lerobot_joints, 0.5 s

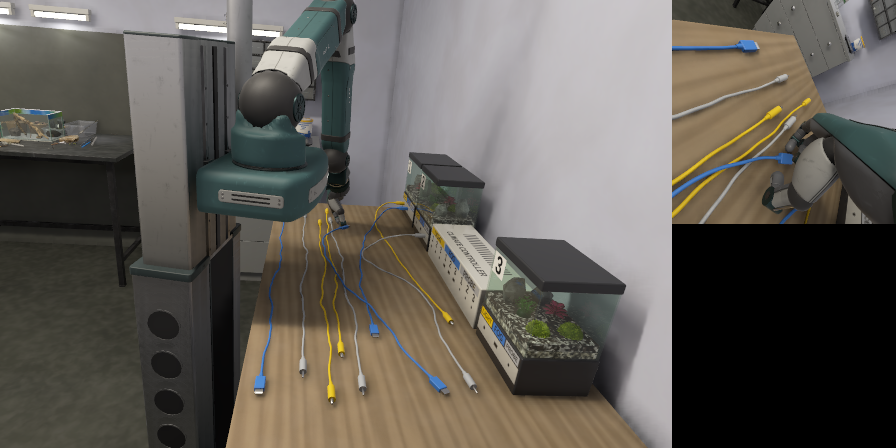R joints -78 52 120 -22 -36, 161 450 16, 35 -9 -93, -29 94 -20, 22, tips 17 21 107, 17 73 108, 7 43 74. Torso joints 721. Base. Camera 278 -789 491, -10 93 -35, 99 14 8
{"j1.pos": -78.3, "j2.pos": 52.0, "j3.pos": 120.2, "j4.pos": -22.1, "j5.pos": -36.5, "grip.pos": 23, "thumb_x.pos": 17.2, "thumb_y.pos": 21.1, "thumb_z.pos": 106.6, "index_x.pos": 16.7, "index_y.pos": 72.8, "index_z.pos": 107.8, "middle_x.pos": 6.7, "middle_y.pos": 43.3, "middle_z.pos": 73.8, "t1.pos": 721.1, "forward.pos": 0.0, "left.pos": 0.0, "turn_left.pos": 0.0}

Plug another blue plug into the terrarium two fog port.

{"j1.pos": -79.0, "j2.pos": 52.9, "j3.pos": 125.3, "j4.pos": -41.8, "j5.pos": -45.4, "grip.pos": 24, "thumb_x.pos": 16.2, "thumb_y.pos": 19.8, "thumb_z.pos": 106.6, "index_x.pos": 16.8, "index_y.pos": 73.3, "index_z.pos": 107.8, "middle_x.pos": 6.7, "middle_y.pos": 43.6, "middle_z.pos": 73.2, "t1.pos": 721.1, "forward.pos": 0.0, "left.pos": 0.0, "turn_left.pos": 0.0}
